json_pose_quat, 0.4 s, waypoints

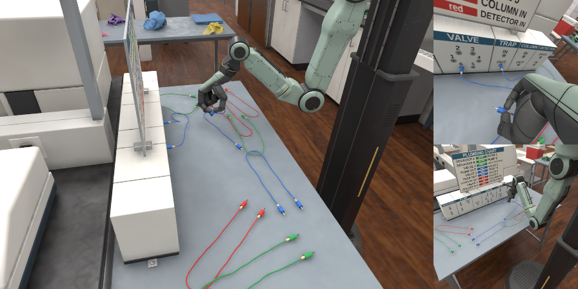R 519 -37 109, -6 29 -95, 77 -59 -23, 0, tips 22 42 128, 25 67 131, 8 54 76, -14 51 67. Base. Camera 685 953 680, -15 -80 -58, -98 18 0
{"arm": {"position": [0.519, -0.037, 0.109], "rotation": [0.148, -0.891, -0.428, -0.036], "gripper": 0.000, "thumb": [0.022, 0.042, 0.128], "index": [0.025, 0.067, 0.131], "middle": [0.008, 0.054, 0.076], "ring": [-0.014, 0.051, 0.067]}, "base": [0.000, 0.000, 0.000]}

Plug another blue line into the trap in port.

{"arm": {"position": [0.580, -0.064, 0.124], "rotation": [0.076, -0.975, -0.175, -0.112], "thumb": [0.023, 0.051, 0.124], "index": [0.027, 0.058, 0.126], "middle": [0.008, 0.053, 0.076]}}
